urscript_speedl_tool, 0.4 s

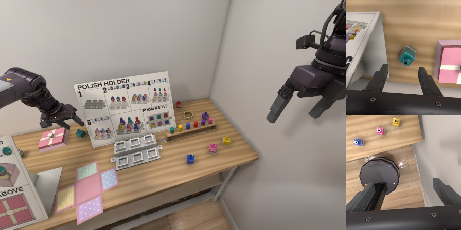R 302 237 260, 0 100 0, 99 0 14, 110. L -467 493 463, 10 97 22, -97 14 -20, 56. Base. Camera 579, 0 68 74, 100 0 0

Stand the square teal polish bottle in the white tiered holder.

speedl(in_tool([0.000, 0.000, 0.000, 0.00, 0.00, 0.00]), a=5) # right
rq_move(0) # right
speedl(in_tool([0.016, 0.014, 0.084, -0.07, -0.07, 1.08]), a=5) # left
rq_move(125) # left
set_base([0.000, 0.000, 0.000])
